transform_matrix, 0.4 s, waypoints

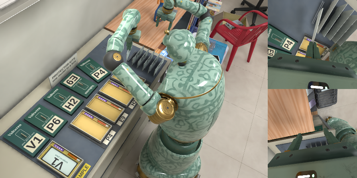R 421 -397 973, 0 0 -100, -100 -2 0, 75. L 486 -62 997, -3 -2 -100, -96 -28 3, 0. Base. Camera 37 846 1898, 24 -58 -78, -86 -50 11
right matrix: 0.020 -1.000 0.004 0.421 -1.000 -0.020 -0.001 -0.397 0.001 -0.004 -1.000 0.973; gripper: 0.075
left matrix: 0.282 -0.959 -0.027 0.486 -0.959 -0.281 -0.016 -0.062 0.008 0.031 -0.999 0.997; gripper: 0.000
base: 0.000 0.000 0.000

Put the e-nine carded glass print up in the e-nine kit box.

right matrix: 0.020 -1.000 0.004 0.421 -1.000 -0.020 -0.002 -0.397 0.002 -0.004 -1.000 0.973
left matrix: 0.685 -0.723 -0.088 0.456 -0.728 -0.675 -0.120 0.061 0.027 0.146 -0.989 0.976
